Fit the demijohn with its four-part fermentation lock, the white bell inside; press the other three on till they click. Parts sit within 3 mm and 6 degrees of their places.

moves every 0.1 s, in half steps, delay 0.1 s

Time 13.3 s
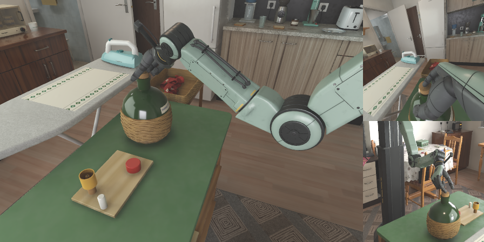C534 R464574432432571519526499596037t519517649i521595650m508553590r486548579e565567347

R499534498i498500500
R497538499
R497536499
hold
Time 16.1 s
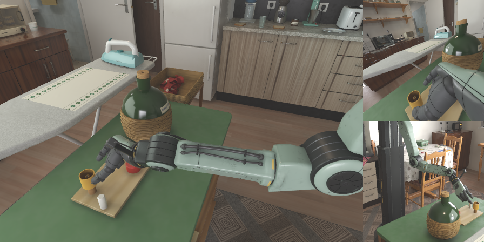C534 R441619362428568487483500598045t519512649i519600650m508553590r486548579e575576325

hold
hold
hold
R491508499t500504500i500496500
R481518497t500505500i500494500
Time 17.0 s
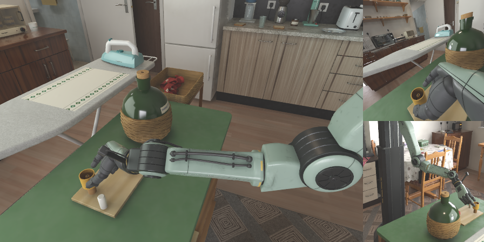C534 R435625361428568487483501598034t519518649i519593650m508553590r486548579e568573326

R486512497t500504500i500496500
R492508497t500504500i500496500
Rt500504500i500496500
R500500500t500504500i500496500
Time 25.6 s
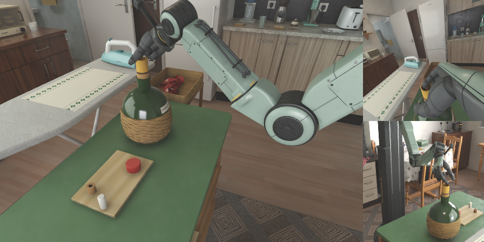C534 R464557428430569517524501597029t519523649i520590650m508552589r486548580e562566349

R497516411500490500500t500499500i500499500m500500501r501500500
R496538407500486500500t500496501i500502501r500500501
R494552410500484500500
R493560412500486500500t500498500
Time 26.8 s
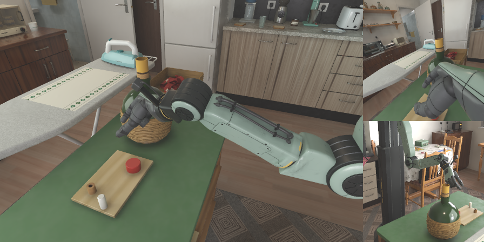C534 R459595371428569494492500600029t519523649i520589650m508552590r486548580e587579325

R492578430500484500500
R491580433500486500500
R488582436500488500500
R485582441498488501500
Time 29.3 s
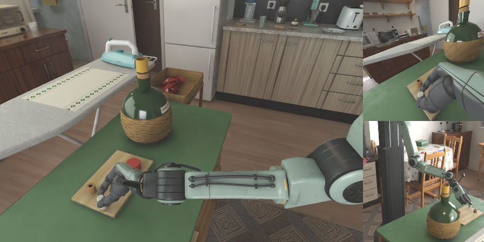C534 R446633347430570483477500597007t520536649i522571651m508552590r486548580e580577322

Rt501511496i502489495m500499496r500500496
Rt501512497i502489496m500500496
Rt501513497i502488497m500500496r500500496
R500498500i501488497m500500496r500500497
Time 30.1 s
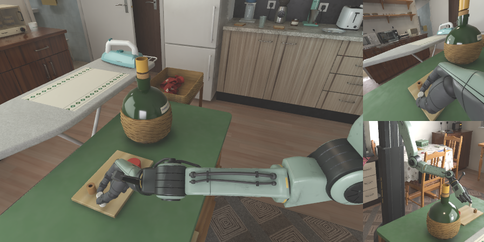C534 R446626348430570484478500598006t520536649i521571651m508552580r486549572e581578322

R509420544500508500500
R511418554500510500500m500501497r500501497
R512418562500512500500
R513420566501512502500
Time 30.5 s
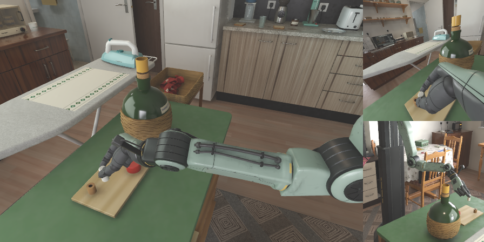C534 R449609360429570489485500599006t520536649i521571651m508553577r486550568e582578324

R512422568501512502500m500501499r500501499
R513426570500512500500
R515428570500512500500
R515428571500514500500
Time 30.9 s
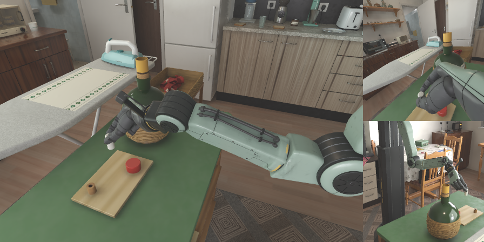C534 R452592375428569495494500600006t520536649i521571651m508554576r486551567e579577327

R513428572500514500500
R514430574502514499500
R515432576502514499500
R515434576500514500500
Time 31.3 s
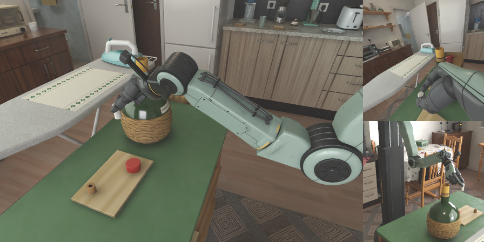C534 R456577392428569503504500600006t520536649i521571651m508554576r486551567e573574333

R515434576500514500500
R516434578500514500500
R516438580502514499500
R517440581502512499500
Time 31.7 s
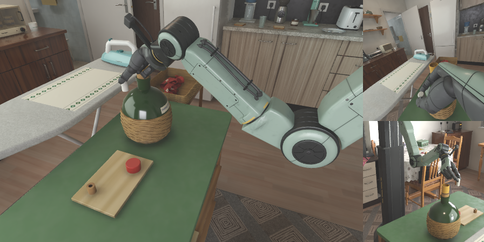C534 R459562409429569510514500599006t520536649i521571651m508554576r486551567e566570341

R518442583500512500500
R519446585500512500500
R517456588500510500500
R519466587502510499500
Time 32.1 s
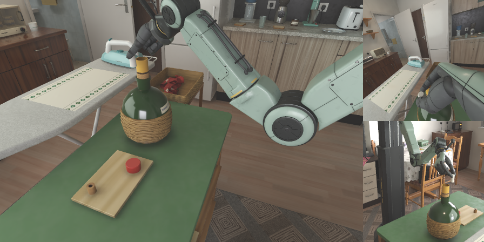C534 R463551428430569516522501598006t520536649i521571651m508554576r486551567e560563351

R516486573502508499500
R512504551
R507510528500502500500
R502508510
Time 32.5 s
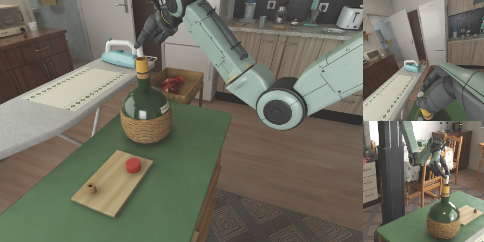C534 R466550441431570518525500597006t520536649i521571651m508554576r486551567e559560357

hold
hold
hold
R501506502497502503500
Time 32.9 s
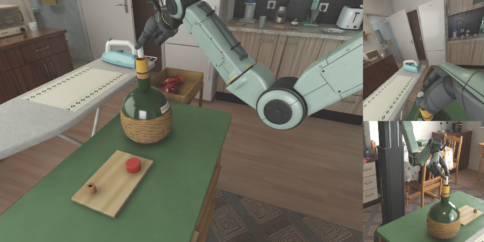C534 R466551441431570518526500597006t520536649i521571651m508554576r486551567e559561357

R501512504495500504500
R503520503
R500522500498500501500
R499524498
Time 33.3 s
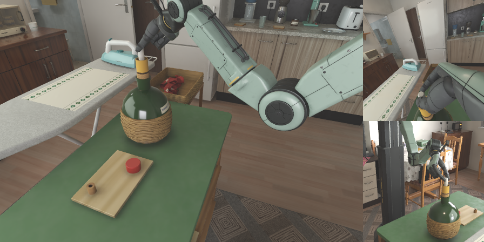C534 R467554442429569517526503596006t520536649i521571651m508554576r486551567e561562357

R499524498
R500520500
R500514500
R502510499
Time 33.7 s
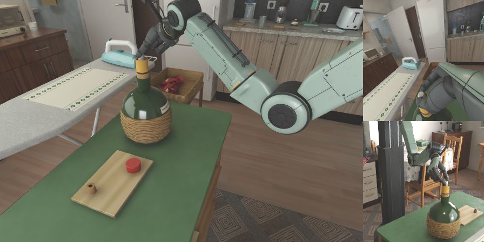C534 R467559441429569517526503596006t520536649i521571651m508554576r486551567e562563356

R500508500
hold
hold
hold
R500500500500498500500t500506499i501494498
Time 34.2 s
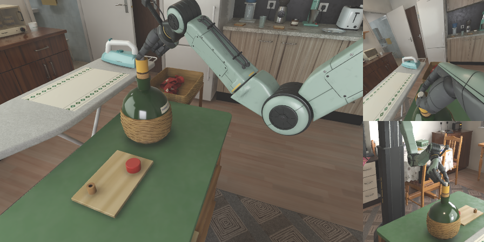C534 R467560441429569517526503596006t520536649i521571651m508554576r486551567e562563355

Rt500501500i500499500
R502500499500498500500t500499500i500501500
hold
Rt500499500i500501500
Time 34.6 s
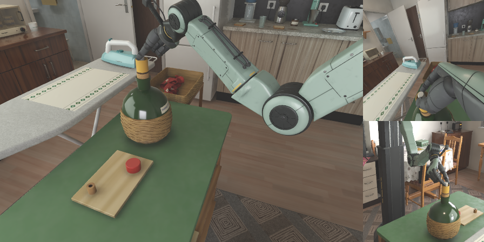C534 R467560441429569516525503597009t519535649i521572651m508554576r486551567e563563355

Rt500499500
Rt500495499i499505499m500500501r500500501
Rt500493499i498510499m500501504r500498506
Rt500491500i498512499m500498508r500499506
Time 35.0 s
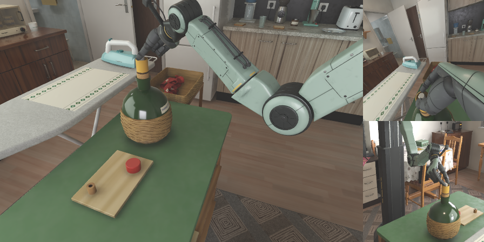C534 R467560441429569516525503597015t519531648i521576650m508554577r486551569e563563355

Rt500490500i498515499m499498509r500499506
Rt500489500i499512500m499499507r500499506
R507488495t500489500i500511500m500500503r500499505
R519474488500502500500t500489500i500509500m500500503r500499504
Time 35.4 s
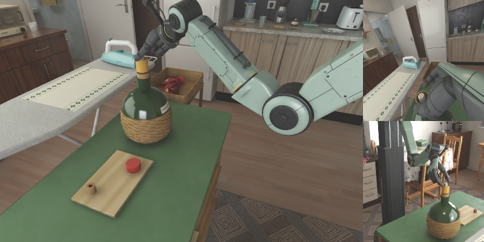C534 R467559441429569516525503597035t519518648i519593650m508553586r486549577e563563355

R532476466500500500500t500489500i500510500m500500503
R541492441500496500500t500492500i500508500
R542520426502494499500t500496500r500500501
R532548418502492499500
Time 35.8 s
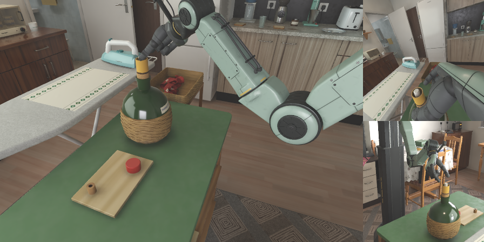C534 R475558430429569515523503597051t519508649i519603650m508553589r486549579e569569349

R519568422500492500500t500501500
R510580427499492498500
R503586432499490498500
R501588437502490499500
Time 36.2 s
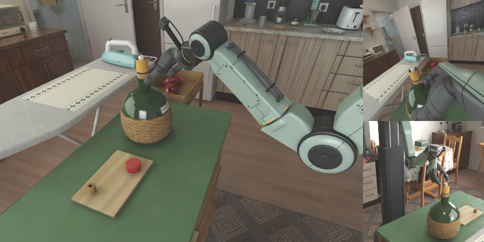C534 R478574413429569511517502598050t519508649i519603650m508553589r486549580e582576336

R498590441502490499500
R494592442500490500500
R491594445500492500500
R490594448500492500500
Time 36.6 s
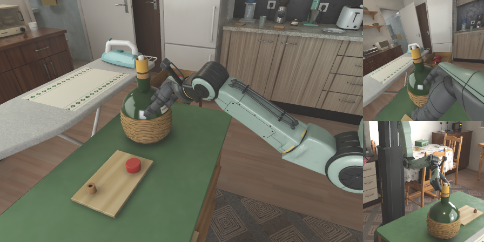C534 R476594400428569507511501599050t519508649i519603650m508553589r486549580e592580328

R489594451500492500500
R486596454500492500500
R483598457500492500500
R480596461500492500500
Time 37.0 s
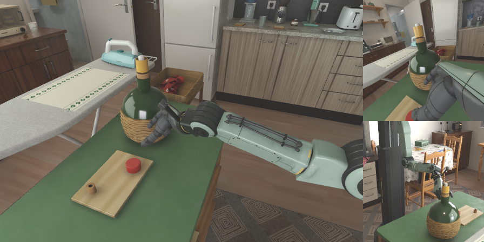C534 R473616390428570503504500600050t519508649i519603650m508553589r486549580e596580325

R480584471500494500500
R480564482500496500500
R486540493
R495520498
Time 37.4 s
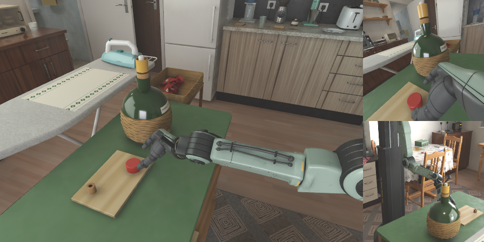C534 R469630385428570501501500600050t519508649i519603650m508553589r486549580e593580326

R497506499
hold
R500500500
hold
Rt500501500i500499500
R494506500t500505500i500495500
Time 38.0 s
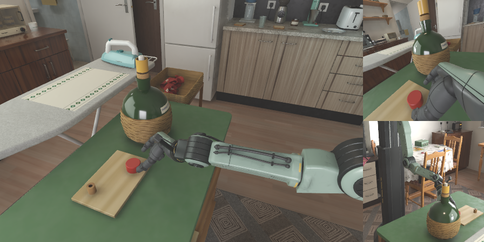C534 R469631385428570501501500600050t519508649i519603650m508553589r486549580e592580326

R486514501t500506500i500494500
R478520500i500495500
R476524499t500505500i500495500
R476524499t500504500i500495500
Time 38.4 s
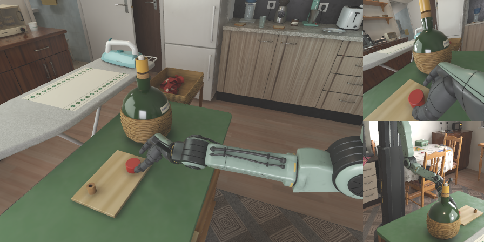C534 R465635385428570501501500600042t519514649i519598650m508553589r486549580e587579327

R480520499t500504500i500495500
R486514501t500504500i500495500
R492510501t500504500i500495500
R496506500t500504500i500495500
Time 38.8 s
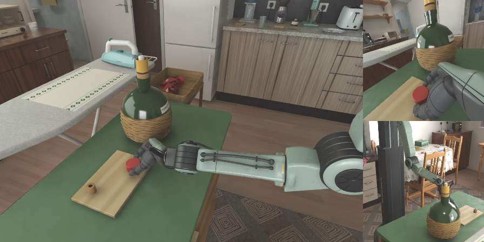C534 R461639385428570501501500600034t519519649i519592650m508553589r486549580e583578328

Rt500504500i500495500
Rt500504500i500495500
Rt501505499r500500499
Rt502512498i502488498m500500496r500500496
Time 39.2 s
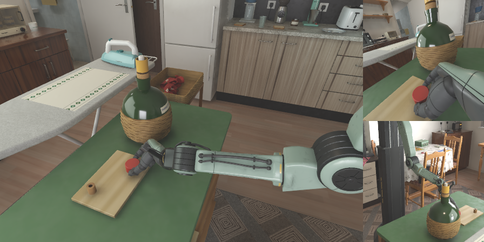C534 R461639385428570501501500600030t519521649i519588650m508553589r486549580e583578328

Rt502519496i503480495
Rm500500496r500500496
Rt501521496i502479495m500500496r500500497
Rm500500496r500500497
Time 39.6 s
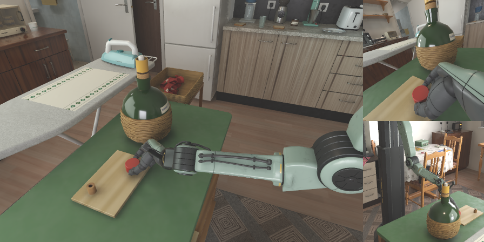C534 R461639385428570501501500600028t520522648i520587650m508553585r486549575e583578328

R502490499m500500496r500501497
R504474499m500500496r500501497
R513450499500502500500
R523426504502504499500m500500497r500501497
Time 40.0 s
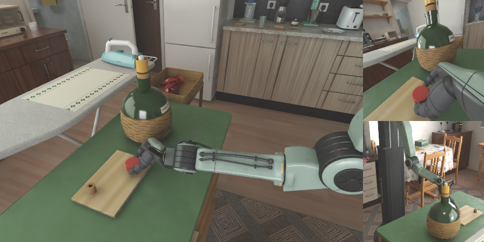C534 R462635385428570501502500600028t519522648i519587649m508553580r486550572e586578327

R529410512500504500500m500501497r500501497
R524402523500506500500
R520400533500508500500m500501498r500501498
R515400537500508500500
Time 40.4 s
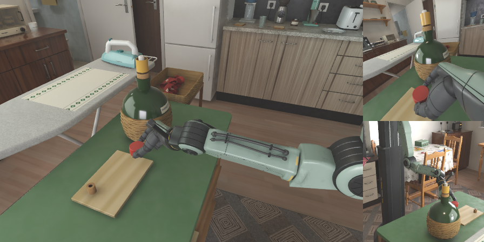C534 R467615389428570504506500600028t519522648i519587649m508554576r486551568e590579327

R512400542500506500500
R510400548500508500500
R509400550500508500500
R507402551500508500500
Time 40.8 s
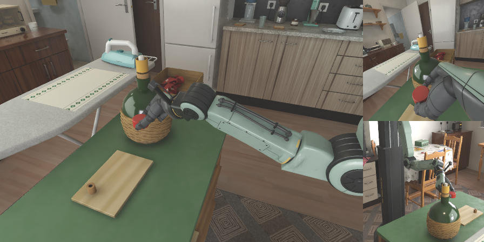C534 R470593398429570508512500599028t519522648i519587649m508554576r486551567e586578330

R507404555500508500500
R503406557502508499500
R502408559502508499500
R502410564500508500500
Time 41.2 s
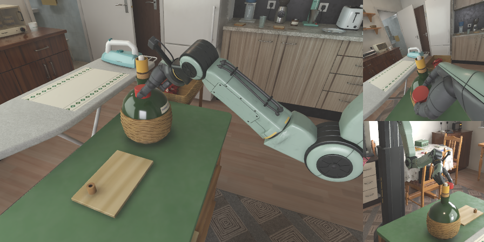C534 R472573410429570512517500599028t519522648i519587649m508554576r486551567e576574338

R499416569500508500500
R494420573500508500500
R488434578499508498500
R482452580502506499500
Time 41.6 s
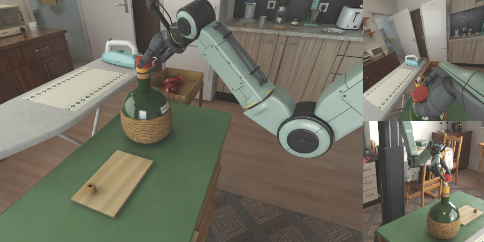C534 R471554426430570516523500597028t519522648i519587649m508554576r486551567e564566350

R480484570502506499500
R479514551
R483524528
R491518510
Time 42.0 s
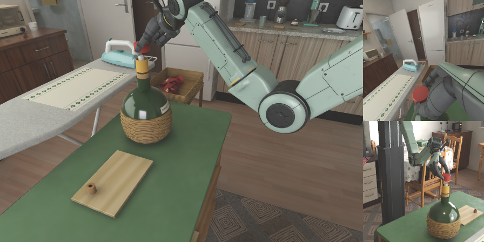C534 R467553440432571518526500597028t519522648i519587649m508554576r486551567e560561356

R498508501
hold
R500502500
hold
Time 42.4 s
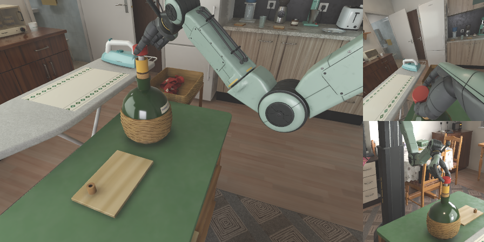C534 R466554441431570519526500597028t519522648i519587649m508554576r486551567e560562356

hold
R500504500499500503500
R503510501
R503516503
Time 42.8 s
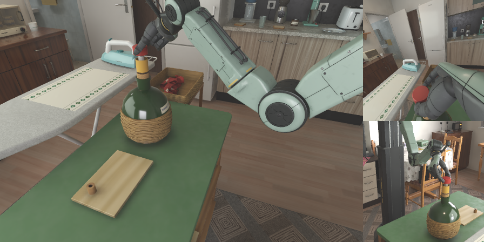C534 R466555441431570518526500597028t519522648i519587649m508554576r486551567e561562356

R501518502
R500516500
R499516498
R500514500
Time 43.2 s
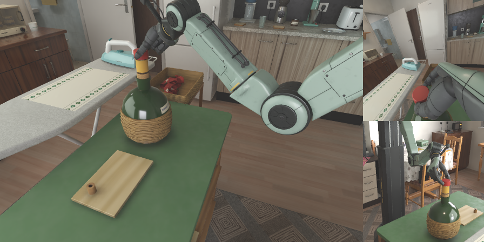C534 R467559441431570518526500597028t519522648i519587649m508554576r486551567e562563355

R500510500
R500506500
hold
hold
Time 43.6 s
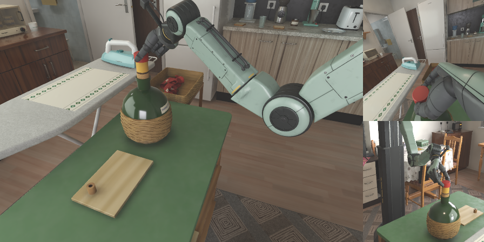C534 R466561441430569519526500597028t519522648i519587649m508554576r486551567e562564354

Rt502519497i503482497
R500500500500498500500t501509499i501492499
Rt500499500i500499500
Ri500500499
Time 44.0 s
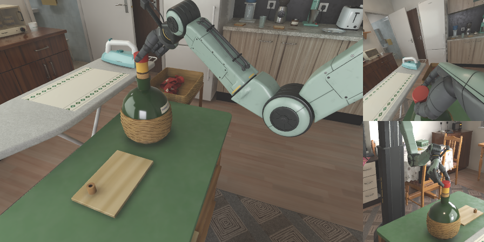C534 R466561441430569518525500597030t519522648i519588650m508554576r486551567e563564355

Rt500499500
Ri500501500
R500498500t500499500i500502500
R502494499500502500500t500495500i500507501m500499502r500499502
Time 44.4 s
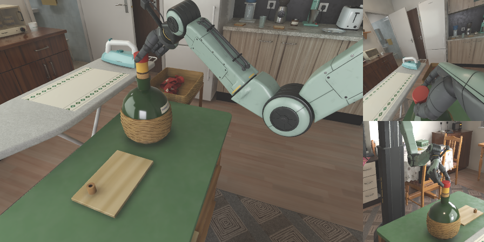C534 R466561441430569518525500597032t519520648i519589650m508554576r486551567e563564355

R500486500t500491500i500510500m500499507r500498506
R499480498t500489500i500512500r500499506
R499474496t500490500i500511500m500500507r500499507
R496472491i500507500m500500507r500499506
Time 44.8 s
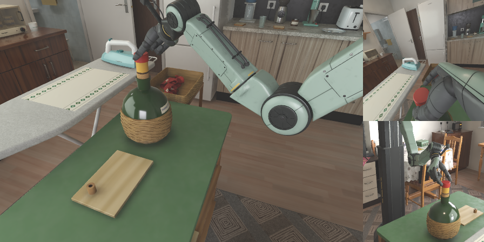C534 R466557441430569519526500597049t519509649i519602650m508553583r486550574e561563355

R494478474m500499506r500499505
R491490461r500499503
R488500453m500500502r500500502
R487504456
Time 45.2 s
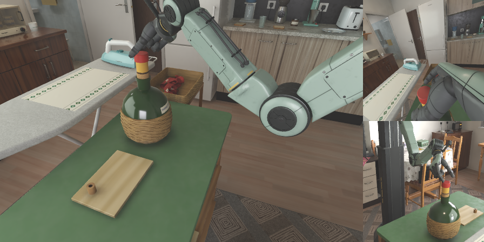C534 R465554433430569519526500597053t519506649i519606650m508552589r486548579e560563352

R491504467
R496504484
R498510494
R499516498
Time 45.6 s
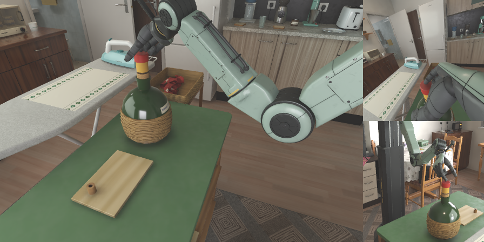C534 R463555429430569519526500597054t519506649i520606650m508553589r486549580e560564350

R501520497
R501526497
R500532500i498499500
R498532501i497498500
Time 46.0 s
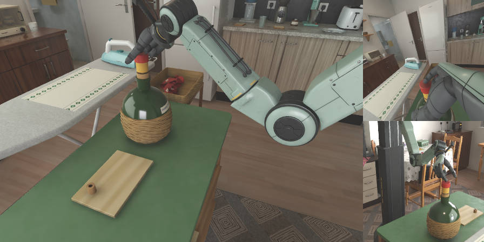C534 R464556428430568520526498597054t519506649i523607650m508553589r486549580e562565348

R498532501
hold
hold
Ri495497500
